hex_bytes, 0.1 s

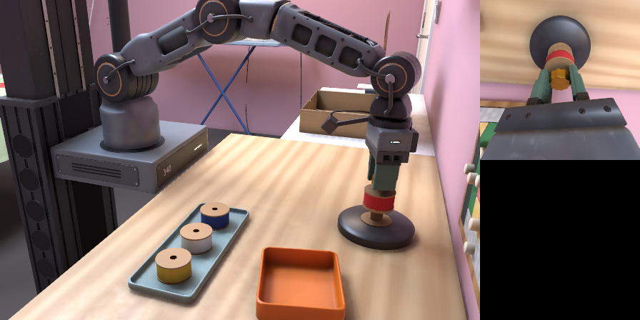R 257 319 714, -1 100 0, 7 0 100, 32. Base. Camera 426, 0 37 93, 100 0 0

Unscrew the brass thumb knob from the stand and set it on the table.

8018008008047F4560C38800800800
